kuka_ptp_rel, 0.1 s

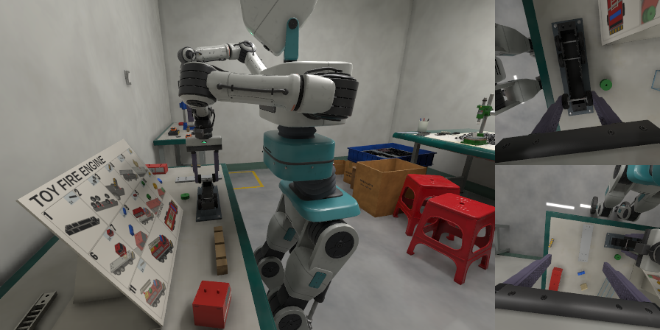R joints -17 132 23 104 -51 81 -154, 406 -350 287, 0 0 -100, 0 100 0, 128. L joints 97 -9 -106 87 -82 74 4, 354 -116 71, 0 0 -100, 100 1 0, 66. Torso joints 356. Base. Camera 339 745 395, -16 -94 -30, -98 17 -1

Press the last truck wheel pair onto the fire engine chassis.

L: PTP_REL {A1 -0.38, A2 -0.15, A3 -0.32, A4 -0.26, A5 -0.29, A6 -0.27, A7 -0.05}
L: GRIP(55.7)
